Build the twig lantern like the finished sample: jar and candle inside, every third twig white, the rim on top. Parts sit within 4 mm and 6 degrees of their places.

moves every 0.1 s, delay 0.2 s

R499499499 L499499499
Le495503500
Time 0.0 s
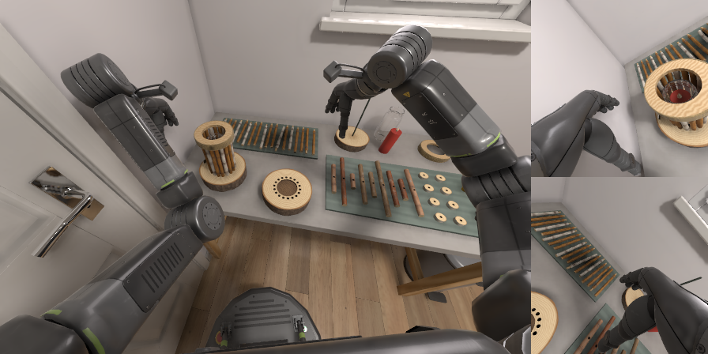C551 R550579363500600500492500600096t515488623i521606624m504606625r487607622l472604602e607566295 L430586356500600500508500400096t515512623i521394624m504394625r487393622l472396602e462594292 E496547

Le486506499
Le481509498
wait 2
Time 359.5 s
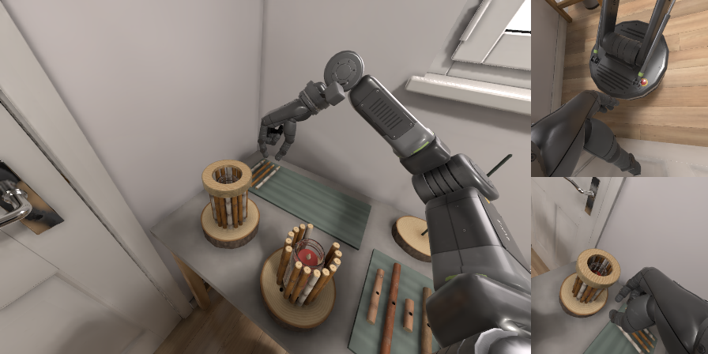C540 R507565350491599486403495525006t515532624i515562626m507543574r490540566l479539559e592555316 L425657232452588496412452502096t515512623i521394624m504394625r487393622l472396602e384596175 E476532

R496510530496517499500
R496516526497513499500
R497523521499508499500
R497528517
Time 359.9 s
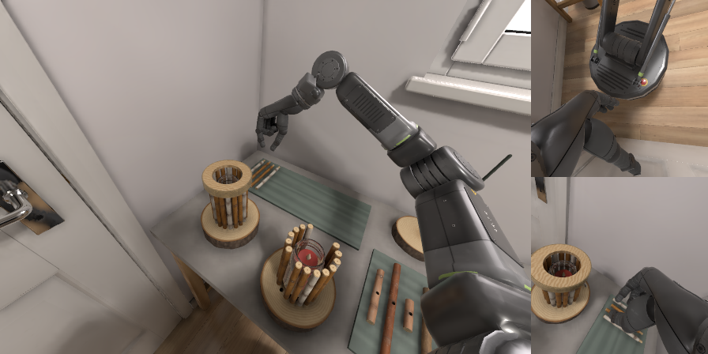C540 R505568363490598482413500549006t515532624i515562626m507543574r490540566l479539559e587554319 L425657232452588496412452502096t515512623i521394624m504394625r487393622l472396602e384596175 E476532

R499531512
R499532508
R500533506
R499534506
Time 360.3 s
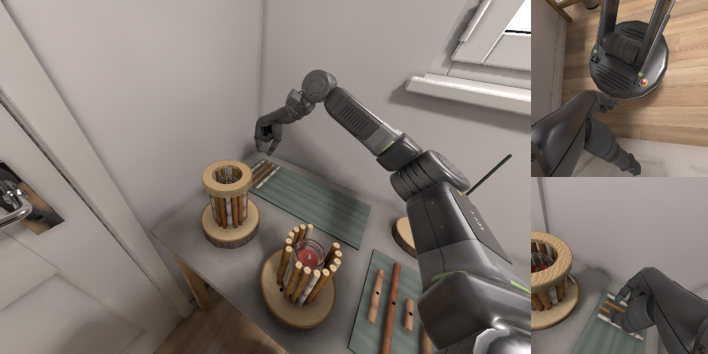C540 R504579370490598482415501553006t515532624i515562626m507543574r490540566l479539559e586559319 L425657232452588496412452502096t515512623i521394624m504394625r487393622l472396602e384596175 E476532

R499534506
R499533506e500511499
R499533506e499510499
R500534506
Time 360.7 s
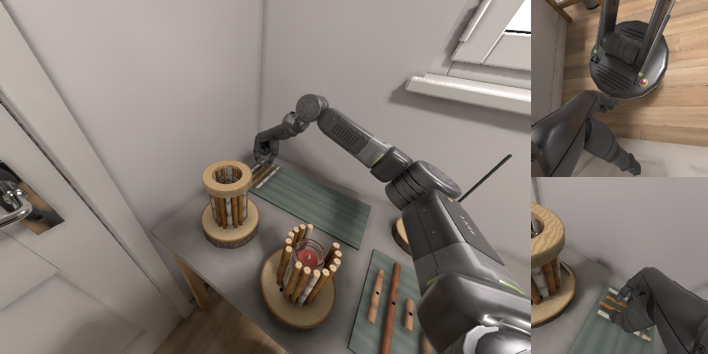C540 R504593373490598482415500553006t515532624i515562626m507543574r490540566l479539559e585565319 L425657232452588496412452502096t515512623i521394624m504394625r487393622l472396602e384596175 E476532

R499532506
R500528505
R500516503
hold
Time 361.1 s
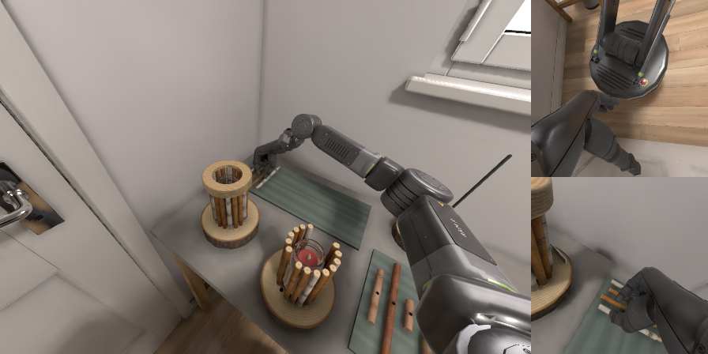C540 R503607375489598482415500552006t515532624i515562626m507543574r490540566l479539559e584570319 L425657232452588496412452502096t515512623i521394624m504394625r487393622l472396602e384596175 E476532

R500499499
hold
hold
hold
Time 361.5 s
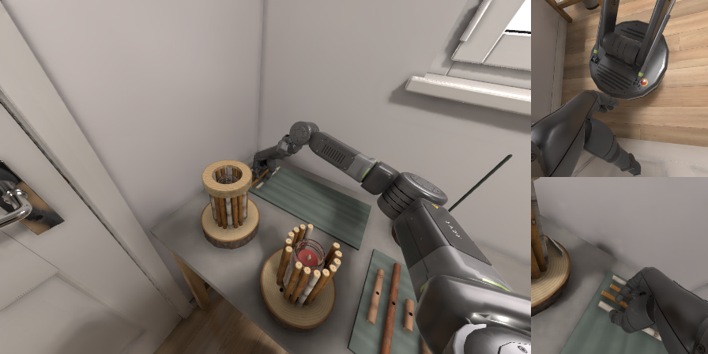C540 R503610376489598482415500553006t515532624i515562626m507543574r490540566l479539559e584570318 L425657232452588496412452502096t515512623i521394624m504394625r487393622l472396602e384596175 E476532

hold
R500498498
hold
hold
R501498499
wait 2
R499506496
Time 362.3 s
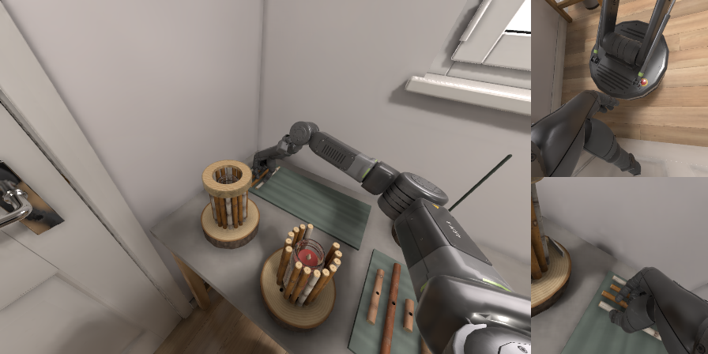C540 R503610376490598482415500553006t515532624i515562626m507543574r490540566l479539559e584570318 L425657232452588496412452502096t515512623i521394624m504394625r487393622l472396602e384596175 E476532

R498514493
R499516493
R500510495
R501504497
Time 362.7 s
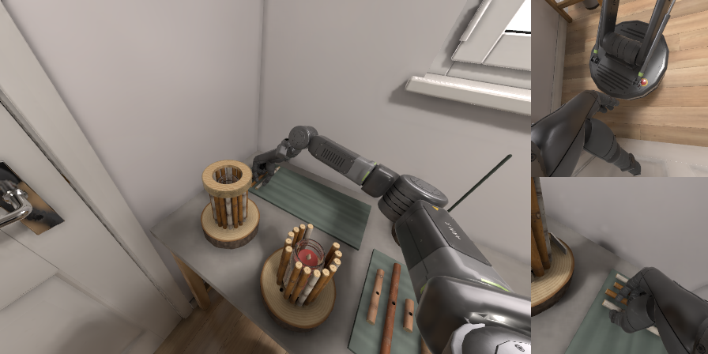C540 R503614374490598482415500553006t515532624i515562626m507543574r490540566l479539559e585572318 L425657232452588496412452502096t515512623i521394624m504394625r487393622l472396602e384596175 E476532

hold
R500499499
Rt500503500i501497500
Rt500505500i501495500
Ri501494500
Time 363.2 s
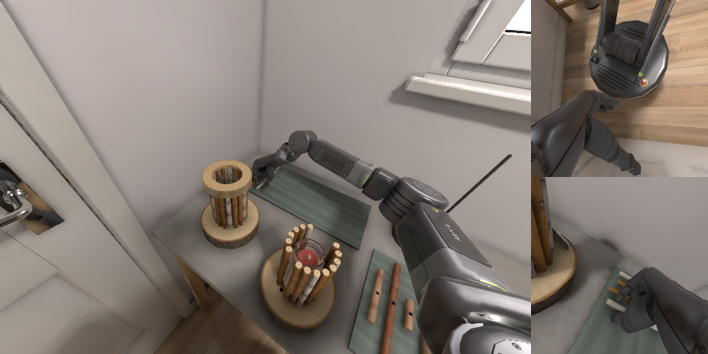C540 R503616373490598482415500553006t515532624i515562626m507543574r490540566l479539559e585573317 L425657232452588496412452502096t515512623i521394624m504394625r487393622l472396602e384596175 E476532

Rt500505500i500494500
Rt500502499i500497499
Rt500503498i500496498m500500498r500501498l500500499
R500500498m500500497r500500497l500500498
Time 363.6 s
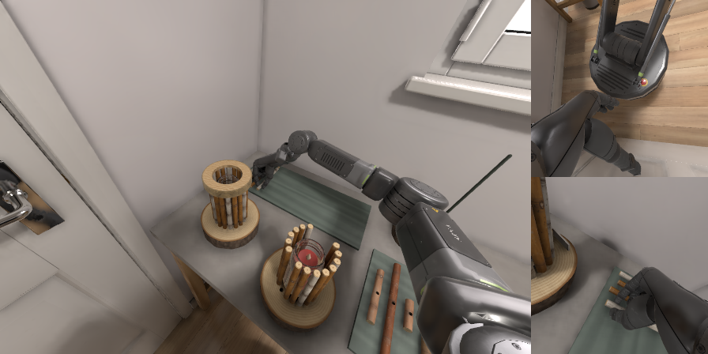C540 R503616373489598482415500553000t515535625i516558626m506543574r490540566l479539559e585573317 L425657232452588496412452502096t515512623i521394624m504394625r487393622l472396602e384596175 E476532

R496500493t500506499i501495499
R492499486i500496499m500500497r500500498l500500498
R490499482
R490500482
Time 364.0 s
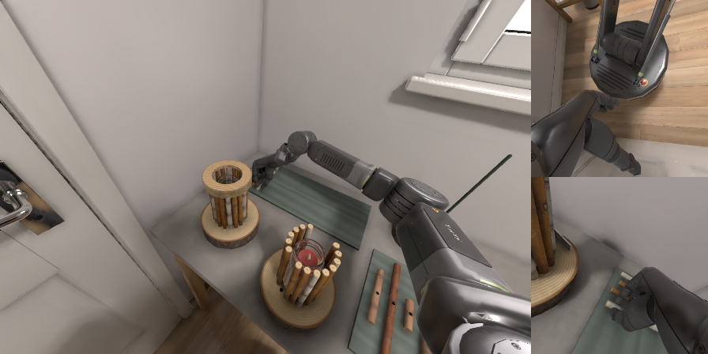C540 R502616372489598483415500553000t515536624i516557625m507543571r490540563l479539557e585573317 L425657232452588496412452502096t515512623i521394624m504394625r487393622l472396602e384596175 E476532

R493500487
R496500492t501503499i501497499r500501499
Rt500501500i500499500r500500499
Rt500499500i500501500r500500501
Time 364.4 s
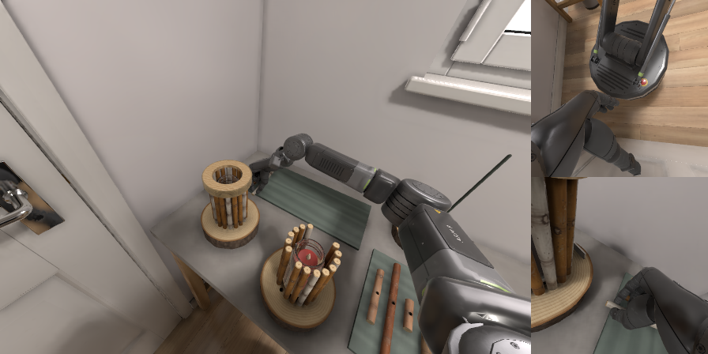C540 R498616366489598483415500553000t514536625i516557625m507544570r490540562l479539556e587573317 L425657232452588496412452502096t515512623i521394624m504394625r487393622l472396602e384596175 E476532

Rt500499500r500499501
Rt500498500i499502500
Rt500498500i499503500
Rt500496500i499504500
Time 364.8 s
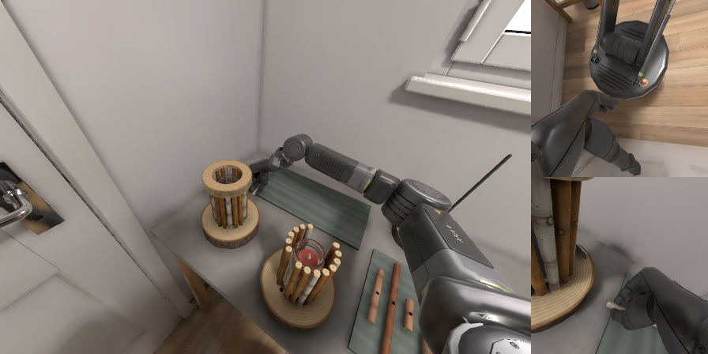C540 R498616366490598482415500553002t514534625i516558626m507544570r490540563l478539556e587573316 L425657232452588496412452502096t515512623i521394624m504394625r487393622l472396602e384596175 E476532

hold
Rt501498500i500502500m500500502r500500501l500500501
Rr500500502l500500502
R499498498m500500502
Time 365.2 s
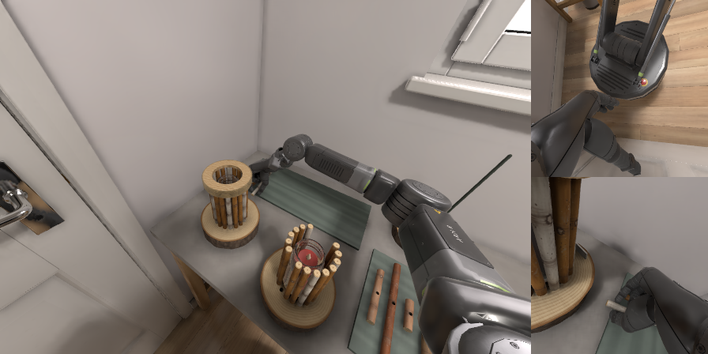C540 R498616366490598482415500553007t514531625i515562626m507544570r490540563l478539556e587573316 L425657232452588496412452502096t515512623i521394624m504394625r487393622l472396602e384596175 E476532

R497498494m500500502r500500502l500500502
R495498491m500500502e502497500
R496501492t500501500e502497500
R498503496l501500501
R500503499
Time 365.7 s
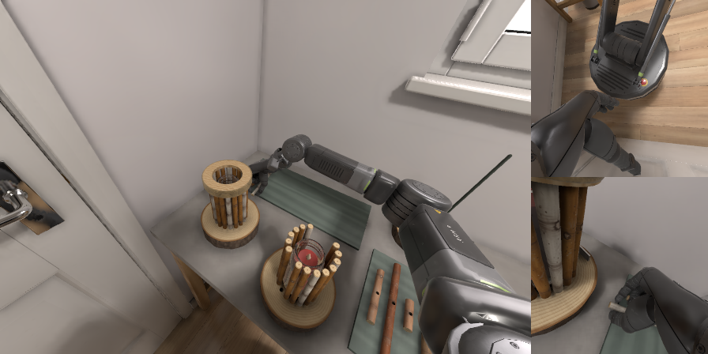C540 R497616364490598483415500553007t515531625i516562626m507543573r490540566l478539559e587572316 L425657232452588496412452502096t515512623i521394624m504394625r487393622l472396602e384596175 E476532

R501502500m500500501
hold
hold
R500499499
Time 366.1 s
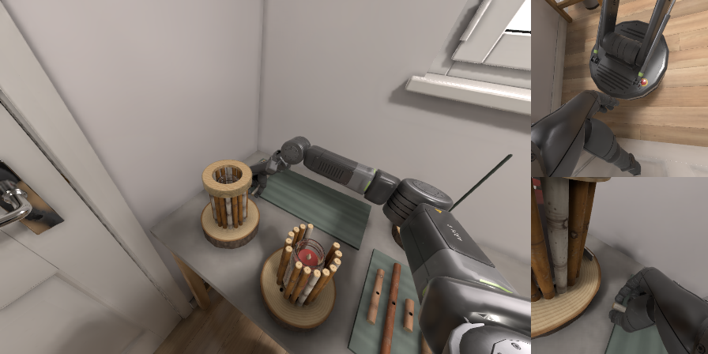C540 R497617363490598482415500553006t515532625i516562626m507543574r490540566l479539560e587573316 L425657232452588496412452502096t515512623i521394624m504394625r487393622l472396602e384596175 E476532

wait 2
R501499501
R502499502t500504500i500497500
R502498502t500506500i500495500
Rt500506500i500495500
Rt500506500i501494500
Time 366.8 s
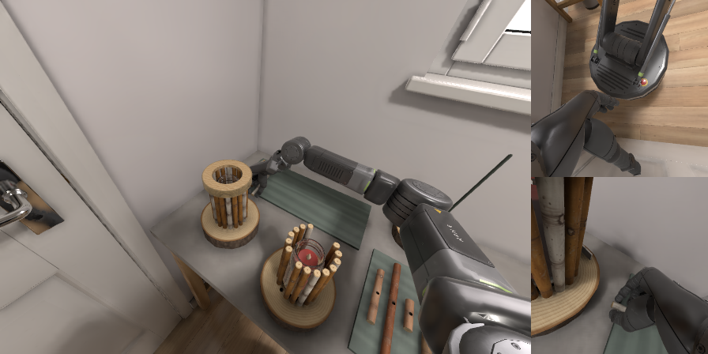C540 R497617364489598482415500553004t515533625i516561626m507543574r490540566l479539560e587573316 L425657232452588496412452502096t515512623i521394624m504394625r487393622l472396602e384596175 E476532

Rt500503499i500497499m500500499l500500499
Rm500500498r500501499
Rr500501498l500500498
R501497499
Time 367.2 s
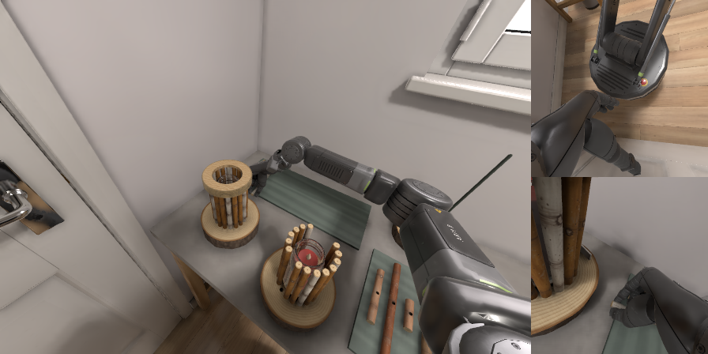C540 R497617364489598482415500553001t515535625i516559626m507544574r490540566l479539559e587573316 L425657232452588496412452502096t515512623i521394624m504394625r487393622l472396602e384596175 E476532

R502493500501499499500
R504487501503499498500
R505482501505498497500
R505480501506498497500
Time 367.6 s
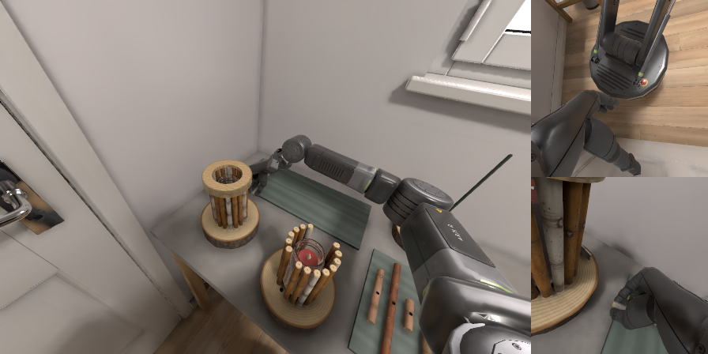C540 R498615364491598484414501552001t515535625i516559626m507544573r490541564l479539558e587572316 L425657232452588496412452502096t515512623i521394624m504394625r487393622l472396602e384596175 E476532

R505480502506498497500
R505480503506498497500
R506481504506498496500
R506482504507498496500
